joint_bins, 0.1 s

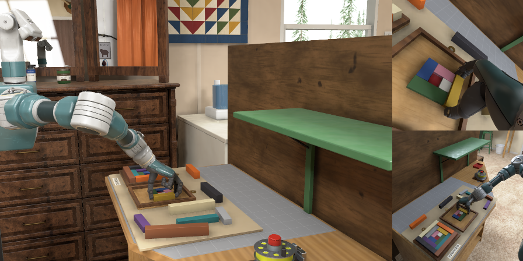R joints 97 55 -123 118 38 -55 88, 516 -171 35, 0 1 -100, 100 -1 0, 74, tips 15 2 124, 24 90 125, 7 91 125, -10 43 56, -22 42 51. Torso joints 659. Base. Camera 198 -1480 517, 31 93 -19, 95 -32 -1

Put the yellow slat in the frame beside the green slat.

128 128 128 128 128 128 128 200 128 128 128 128 128 128 128 128 128 128 128 128 128 128 128 128 128 128 128
